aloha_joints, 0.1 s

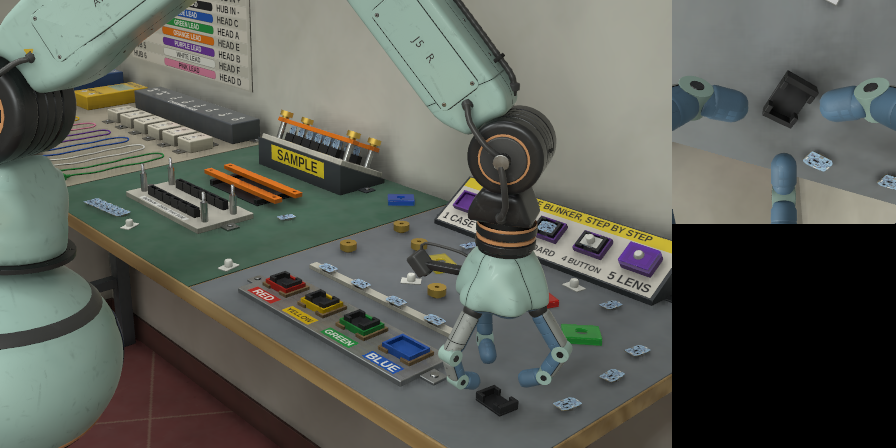R joints 55 41 93 12 41 -57, 289 -448 836, 0 1 -100, 99 -11 0, 49, tips 0 -32 133, 28 16 134, -28 16 133. Torso joints 253. Base. Camera -369 -965 1327, 60 71 -36, 76 -65 0
[0.957, 0.724, 1.621, 0.202, 0.719, -0.991, 0.34, 0.000, -0.032, 0.133, 0.028, 0.016, 0.134, -0.028, 0.016, 0.133, 0.253, 0.000, 0.000, 0.000]

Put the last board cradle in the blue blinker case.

[0.957, 0.727, 1.632, 0.198, 0.703, -0.986, 0.34, 0.000, -0.032, 0.134, 0.028, 0.016, 0.133, -0.028, 0.016, 0.134, 0.253, 0.000, 0.000, 0.000]
